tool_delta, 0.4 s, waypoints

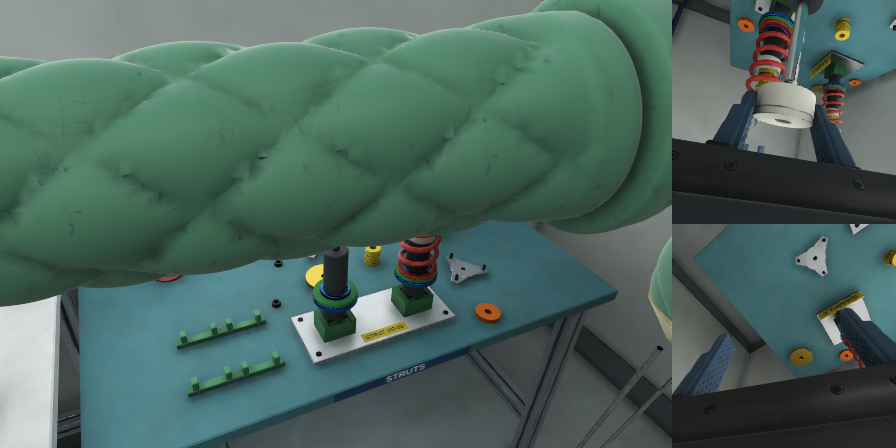R 406 363 935, 0 100 0, -100 0 -6, 106. L 9 398 716, 59 71 38, -55 1 84, 53. Camera 744, 1 55 83, 100 -2 0

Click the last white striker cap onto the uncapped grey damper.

R500500500 L507500508500499500490
